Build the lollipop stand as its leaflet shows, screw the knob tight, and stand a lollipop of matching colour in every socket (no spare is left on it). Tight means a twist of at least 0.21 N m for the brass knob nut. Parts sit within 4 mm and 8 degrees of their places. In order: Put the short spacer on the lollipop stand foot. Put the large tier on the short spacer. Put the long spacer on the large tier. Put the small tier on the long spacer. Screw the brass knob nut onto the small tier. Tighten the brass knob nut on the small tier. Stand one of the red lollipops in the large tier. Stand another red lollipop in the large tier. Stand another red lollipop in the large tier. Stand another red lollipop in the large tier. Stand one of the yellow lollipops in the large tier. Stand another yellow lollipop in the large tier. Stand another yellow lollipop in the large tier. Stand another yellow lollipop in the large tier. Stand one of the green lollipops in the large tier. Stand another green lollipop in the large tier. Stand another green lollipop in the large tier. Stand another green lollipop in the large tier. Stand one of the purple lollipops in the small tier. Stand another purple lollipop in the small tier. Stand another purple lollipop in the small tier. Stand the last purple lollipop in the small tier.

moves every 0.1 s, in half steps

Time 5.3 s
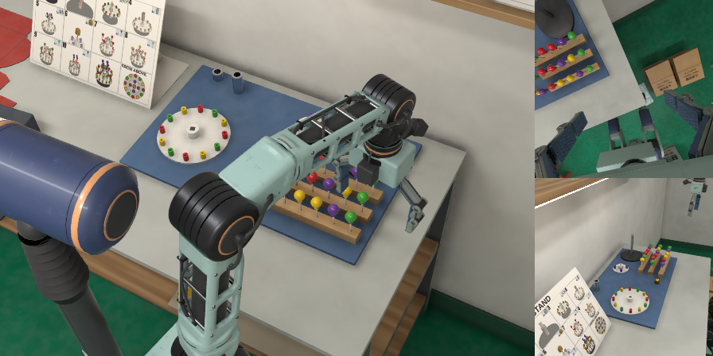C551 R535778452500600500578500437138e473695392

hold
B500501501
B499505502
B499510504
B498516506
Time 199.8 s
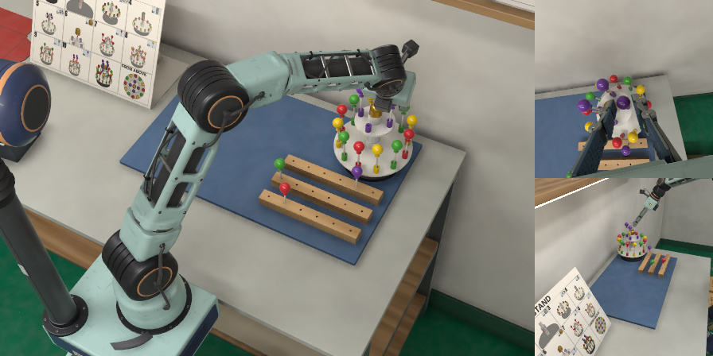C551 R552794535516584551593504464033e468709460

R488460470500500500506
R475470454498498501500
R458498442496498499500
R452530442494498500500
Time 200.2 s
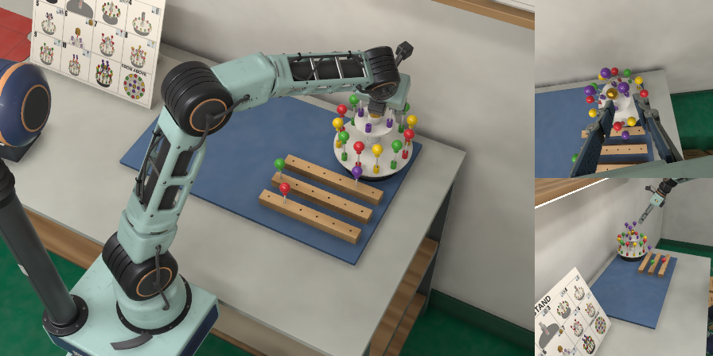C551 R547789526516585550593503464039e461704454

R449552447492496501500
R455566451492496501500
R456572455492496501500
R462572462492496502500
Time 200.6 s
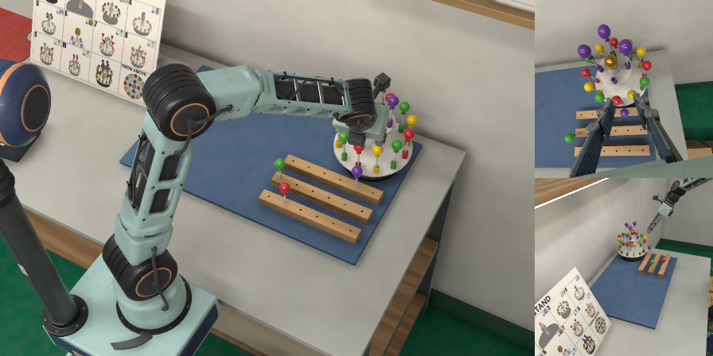C551 R536802515516587546594501466039e456701449

R468574466490496503500
R477562474
R484544484496498499500
R491522492
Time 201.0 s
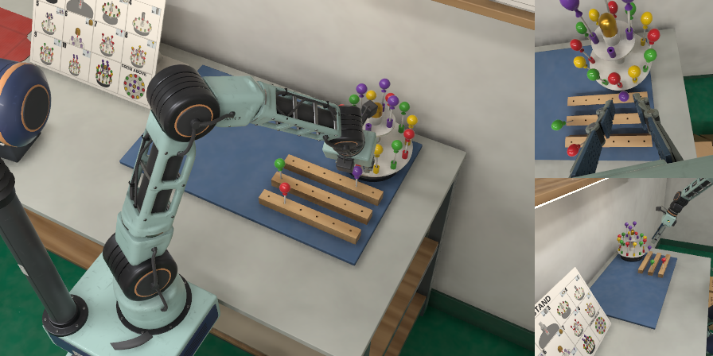C551 R531816510514589542595500469039e458701450

R497506499498500501500
hold
hold
R504526513
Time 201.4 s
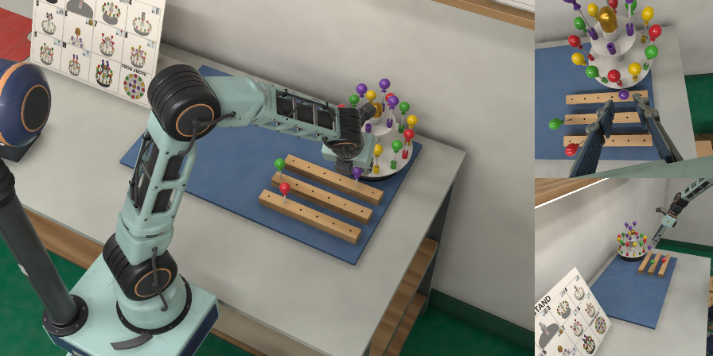C551 R531817509514590542595500469039e458702450

R508550525
R509556529
R507542521
R503522510
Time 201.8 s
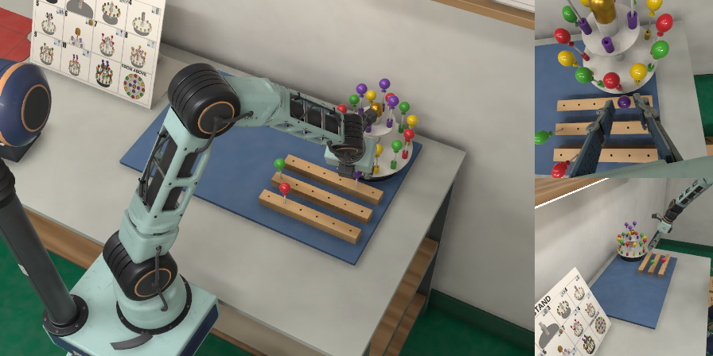C551 R532827515513590541595500469039e465706455

hold
R500500500
R500500500500500500482
hold
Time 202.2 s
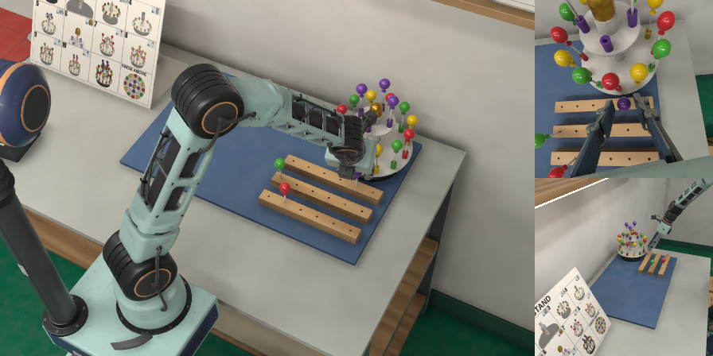C551 R533828515514590542595500469037e466707455

hold
hold
R500494500
R500468500
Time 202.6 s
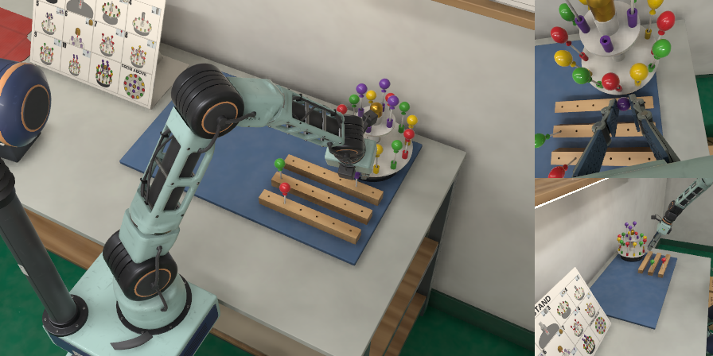C551 R533828515513590542595500469024e466706455

R500438500500500500496
R498416492500504500500
R494406487500508500500
R494398489500510500500
